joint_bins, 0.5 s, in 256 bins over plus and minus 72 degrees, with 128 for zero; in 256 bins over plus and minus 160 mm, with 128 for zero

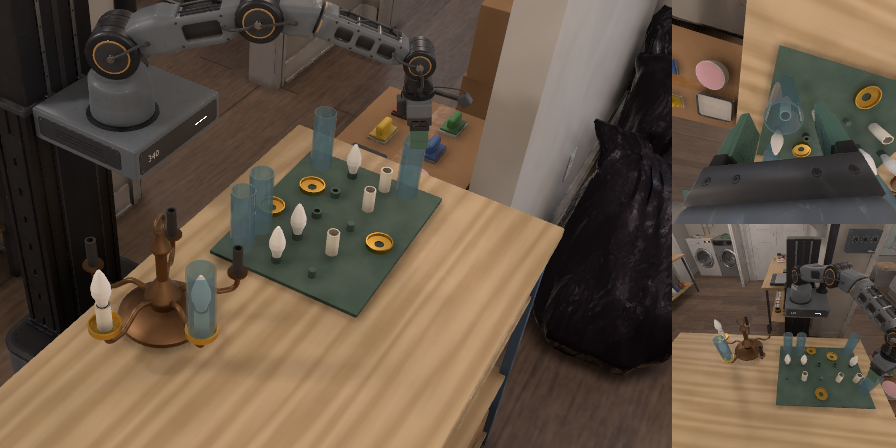R joints -27 64 43 0 64 1, 643 301 184, 13 7 -99, 45 -89 0, 70. Torso joints 588. Base. Camera 1191 -1239 1259, -33 69 -64, 87 49 9

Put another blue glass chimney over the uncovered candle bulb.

128 127 132 128 125 128 189 128 128 128 128
